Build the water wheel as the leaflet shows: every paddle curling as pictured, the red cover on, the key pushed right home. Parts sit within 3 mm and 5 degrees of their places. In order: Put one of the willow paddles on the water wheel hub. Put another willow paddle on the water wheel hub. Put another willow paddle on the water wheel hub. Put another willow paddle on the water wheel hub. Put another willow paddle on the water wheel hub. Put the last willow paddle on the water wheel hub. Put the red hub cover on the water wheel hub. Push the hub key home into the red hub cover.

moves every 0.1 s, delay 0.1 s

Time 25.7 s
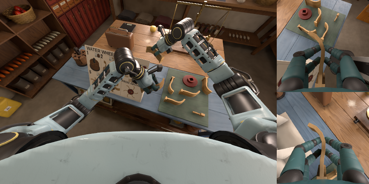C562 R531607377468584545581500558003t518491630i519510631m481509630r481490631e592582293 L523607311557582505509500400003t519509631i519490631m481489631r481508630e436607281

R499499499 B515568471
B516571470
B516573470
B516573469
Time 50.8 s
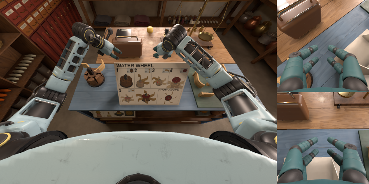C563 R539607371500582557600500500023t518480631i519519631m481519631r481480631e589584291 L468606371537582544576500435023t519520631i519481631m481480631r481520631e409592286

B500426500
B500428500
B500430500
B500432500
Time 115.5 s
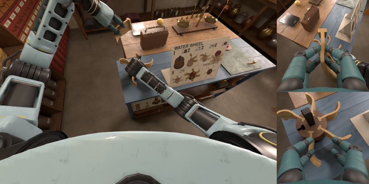C563 R508631355512582556598499481048t518468631i519532631m481532631r481469631e558607281 L480573372549576542564501423002t519510630i519491631m481491630r481509630e412568298

R570486489500497499500e557504483 L494567500497514505500
R571487489500497499500e557501480 L494567501497513506500
R570487489500496499500e556497478 L494567501497513506500
R570487489500496500500e556493475 L495567501498513506500
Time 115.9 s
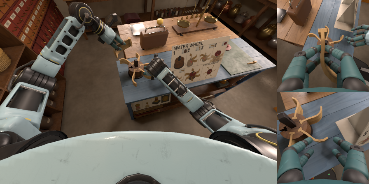C563 R530627351509582557599499485051t518467631i519534631m481534631r481466631e577609275 L477595373550581531551501414002t519510630i519491631m481491630r481509630e411575295

R570488489500496500500e554489472 L495567500498514506500
R571488489500496500500e553485470 L496566499498513506500
R571489489499496499500e551481467 L496559499499512505500
R570489489500496499500e549477465 L497551499499510505500
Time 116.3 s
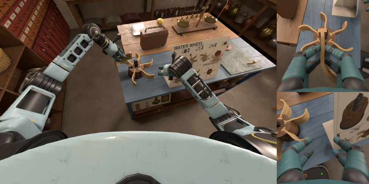C563 R552623348506582557600500490051t518467631i519534631m481534631r481466631e596606266 L476617373549585521537501407002t519510630i519491631m481491630r481509630e414581294

R570489489500496500500e546473463 L498538500500508504500
R569489489500496500500e544469462 L499529499500506503500
R569489489500496500500 L499517499
R568488489500496499500
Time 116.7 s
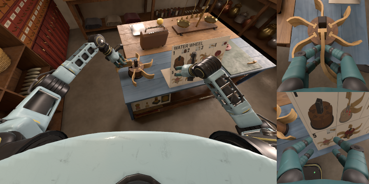C563 R575620345503582557600500495051t518467631i519534631m481534631r481466631e611598253 L475630373548587516528502404002t519510630i519491631m481491630r481509630e417584294

R564489489500497499500
R557490490500497499500
R540493493
hold
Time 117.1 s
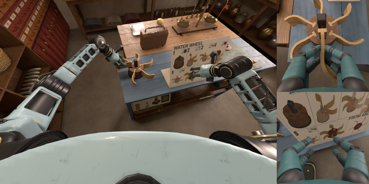C562 R595617342500582557600500499051t518467631i519534631m481534631r481466631e621588241 L475631373547587516527502404002t519510630i519491631m481491630r481509630e418585295

hold
hold
hold
R499499499500500500500
hold
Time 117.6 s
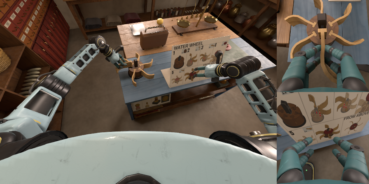C563 R598616341501582557600500500051t518467631i519534631m481534631r481466631e622587238 L475631373547587516527502404002t519510630i519491631m481491630r481509630e418585294

hold
L500503499
L500506499t500482491m500533477r500467477
L500508499
L499508499
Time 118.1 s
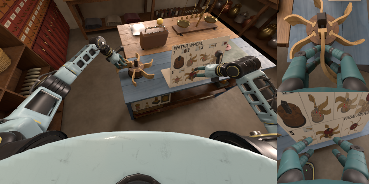C563 R598616341500582557600500500051t518467631i519534631m481534631r481466631e622587238 L475633373547587516527502404002t519510630i519491631m481491630r481509630e418585294

L499507499
L499507499
L499507499
L499507499
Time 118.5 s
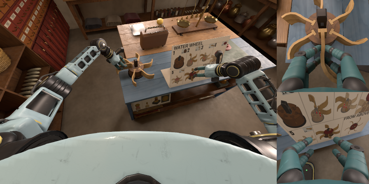C563 R598616341500582557600500500051t518467631i519534631m481534631r481466631e622587238 L475635373547587516527502404002t519510630i519492631m481491630r481509630e419586294

L499505498
hold
hold
hold
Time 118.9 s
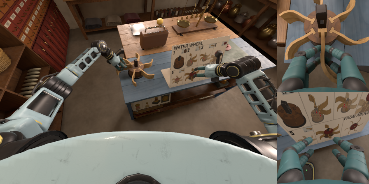C563 R598616341500582557600500500051t518467631i519534631m481534631r481466631e621587238 L475637373547587516527502404002t519510630i519492631m481491630r481509630e419586294

L499507499
L499514499
L500519499
L500520499
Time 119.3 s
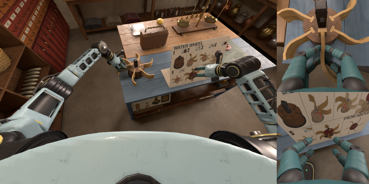C562 R598616341500582557600500500051t518467631i519534631m481534631r481466631e621587239 L475640373547587516527502404002t519510630i519492631m481491630r481509630e419587294

L500518499
L499515499
L499510499
L499506499t500486493i500527482m500526484r500474484
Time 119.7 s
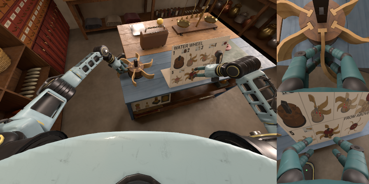C563 R598616341500582557600500500051t518467631i519534631m481534631r481466631e621587238 L475646373547587516527502404002t519510630i519492631m481491630r481509630e421588294

Lt500495498i500510495m500509496r500491496
Lt500501500i500499500m500499500r500501500
Lt500503500i500497500m500497500r500503500
Lt500505500i500495500m500495500r500505500
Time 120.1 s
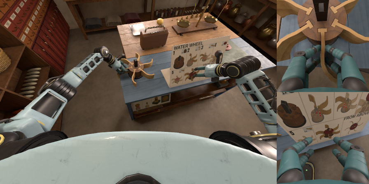C562 R598616341500582557600500500051t518467631i519534631m481534631r481466631e621587239 L475647373547587516527502404006t519512630i519490631m481489631r481511631e422589294

Lt500508500i500490500m500492500r500508500
Lt500506500i500492500
hold
Lt500501501
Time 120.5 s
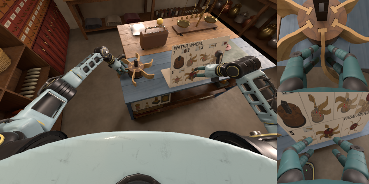C563 R598616341500582557600500500051t518467631i519534631m481534631r481466631e621587239 L475647373547587516527502404022t519519630i519481631m481482631r481518631e422589294

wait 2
L499485499
L501471497
L507458491500501500500
L515456483500502499500t500504500i500496500m500496500r500504500
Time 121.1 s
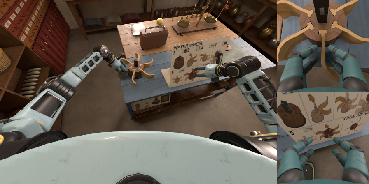C563 R598616341500582557600500500051t518467631i519534631m481534631r481466631e621587238 L475643373547587516528503404024t519520631i519480631m481480631r481520631e421588294

L527461472500504498500
L536468464500505497500
L542475457499506497500
L545479455499506497500e501508495
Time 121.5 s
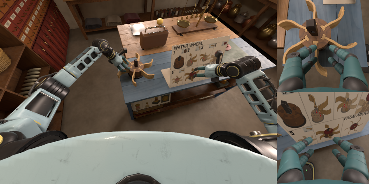C562 R598616341500582557600500500051t518467631i519534631m481534631r481466631e622587239 L482630367549586515525503403031t519524631i519477631m481477631r481523631e416586292

L546482453499506497500
L547483453499506497500
L547484453499506497500
L547484453499506497500
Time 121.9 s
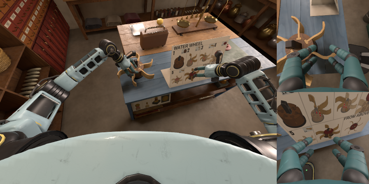C562 R598616341500582557600500500051t518467631i519534631m481534631r481466631e621587239 L497624352552585512519502402032t519524631i519476631m481477631r481524631e416589291

L546484453499506497500
L545485453499506497500
L542486455499505497500
L538488460499505497500
